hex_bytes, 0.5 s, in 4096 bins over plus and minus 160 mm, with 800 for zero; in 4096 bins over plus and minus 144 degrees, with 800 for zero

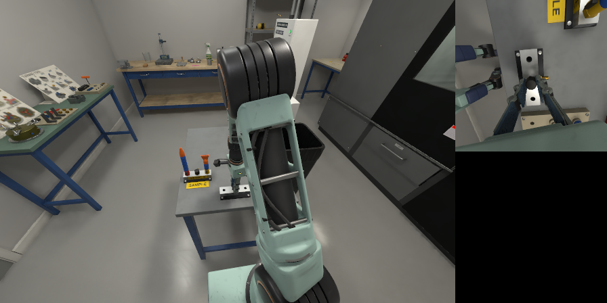R 36 628 447, -1 100 0, -29 0 96, 24. Base. Camera 664, 0 67 75, 100 0 0

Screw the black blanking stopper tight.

7FF8048047FF7FFB66FFF800800800
